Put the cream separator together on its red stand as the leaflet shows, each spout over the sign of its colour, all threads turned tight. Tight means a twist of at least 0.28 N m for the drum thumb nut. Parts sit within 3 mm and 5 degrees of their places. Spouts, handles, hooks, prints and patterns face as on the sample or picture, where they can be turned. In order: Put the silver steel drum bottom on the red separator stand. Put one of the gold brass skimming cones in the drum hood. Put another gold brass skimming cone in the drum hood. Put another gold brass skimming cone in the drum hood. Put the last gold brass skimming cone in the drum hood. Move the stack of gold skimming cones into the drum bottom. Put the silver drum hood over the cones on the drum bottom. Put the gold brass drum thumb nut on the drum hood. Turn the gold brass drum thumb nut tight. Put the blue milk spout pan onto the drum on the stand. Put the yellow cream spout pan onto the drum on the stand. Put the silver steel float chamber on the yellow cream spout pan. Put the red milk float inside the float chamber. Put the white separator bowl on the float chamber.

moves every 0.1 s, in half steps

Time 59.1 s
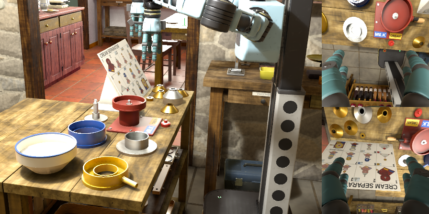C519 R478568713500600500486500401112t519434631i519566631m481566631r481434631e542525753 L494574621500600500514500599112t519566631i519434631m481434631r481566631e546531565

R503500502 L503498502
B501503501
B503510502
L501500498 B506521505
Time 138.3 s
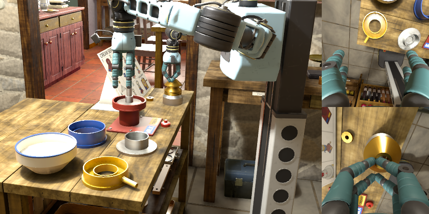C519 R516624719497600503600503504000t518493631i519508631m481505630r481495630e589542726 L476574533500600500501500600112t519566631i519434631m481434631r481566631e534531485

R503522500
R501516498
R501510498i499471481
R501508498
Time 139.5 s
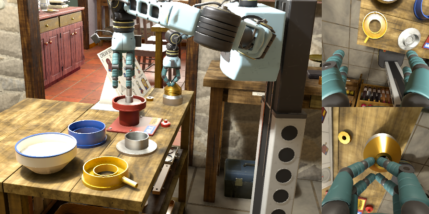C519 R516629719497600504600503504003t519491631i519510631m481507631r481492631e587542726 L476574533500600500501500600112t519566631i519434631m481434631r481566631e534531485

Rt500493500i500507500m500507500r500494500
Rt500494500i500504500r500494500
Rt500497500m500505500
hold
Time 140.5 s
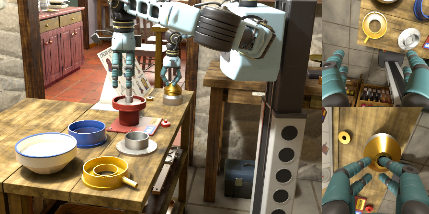C519 R516628719497600504600503504014t519485631i519515631m481515631r481485630e587542726 L476574533500600500501500600112t519566631i519434631m481434631r481566631e534531485

R503480500
R503478500
R503482500
hold
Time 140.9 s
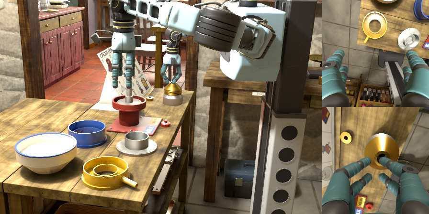C519 R516625719497600504600503504014t519485631i519515631m481515631r481485630e589542726 L476574533500600500501500600112t519566631i519434631m481434631r481566631e534531485

hold
hold
R501498498
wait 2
R504498501t500494500i500507500m500507500r500493500e503508500
R505498504498500499500t500482500i500519500m500519500r500481500
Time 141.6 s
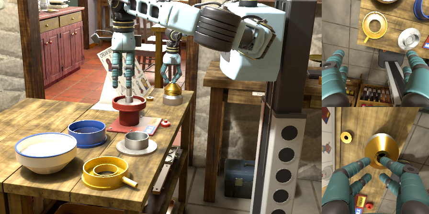C519 R516625719497600504600503504020t519482631i519518631m481518631r481482631e589542726 L476574533500600500501500600112t519566631i519434631m481434631r481566631e534531485

R507498508t500471500i500529500m500530500r500470500
R510498510497500498500t500467500i500533500m500534500r500466500
R512498514r500475500
R515498516497502498500
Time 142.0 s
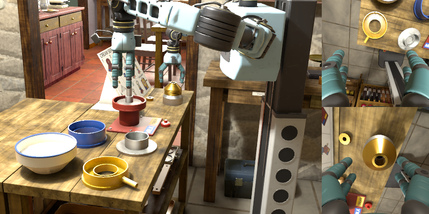C519 R518625721498600502600502504087t519447631i519551632m481551631r481449631e590543726 L476574533500600500501500600112t519566631i519434631m481434631r481566631e534531485

R515500516497500498500i500506499
R514500515497500498500m500502500
R512502511497500498500
R509502509
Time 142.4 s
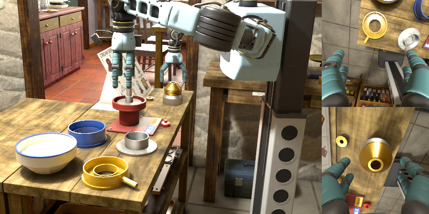C519 R520625723500600500600500504093t519445631i519554631m481555631r481446631e591542725 L476574533500600500501500600112t519566631i519434631m481434631r481566631e534531485

hold
R503502502
R503504500
R501504498
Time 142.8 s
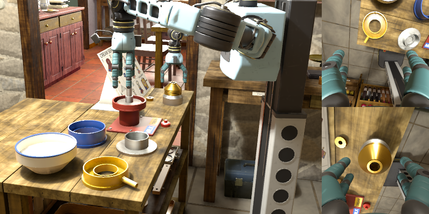C519 R520626724500600500600500503093t519445631i519554631m481555631r481446631e591542725 L476574533500600500501500600112t519566631i519434631m481434631r481566631e534531485

R501506498
R501506498
R503506500
R503506500
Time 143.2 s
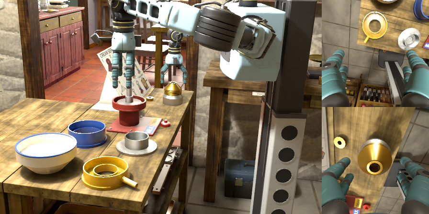C519 R520627724500600500600500503093t519445631i519554631m481555631r481446631e591542725 L476574533500600500501500600112t519566631i519434631m481434631r481566631e534531485

R501506498
R501508498
R501508498
R501508498
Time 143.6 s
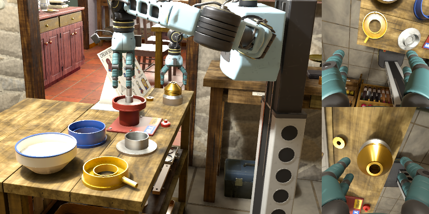C519 R520628724500600500600500503093t519445631i519554631m481555631r481446631e590542725 L476574533500600500501500600112t519566631i519434631m481434631r481566631e534531485

R503508500
R503510500
R503512500
R503516500
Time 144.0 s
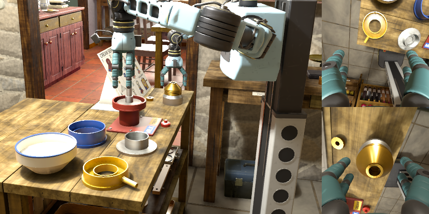C519 R520630724500600500600500503093t519445631i519554631m481555631r481446631e590542726 L476574533500600500501500600112t519566631i519434631m481434631r481566631e534531485

R501522498
R501530498
R501536498
R503540500
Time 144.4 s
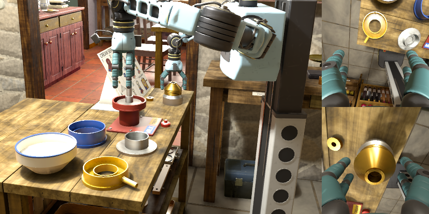C519 R520635724500600500600500503093t519445631i519554631m481555631r481446631e587543726 L476574533500600500501500600112t519566631i519434631m481434631r481566631e534531485

R502540501
R503536500
R501526498
R501516498
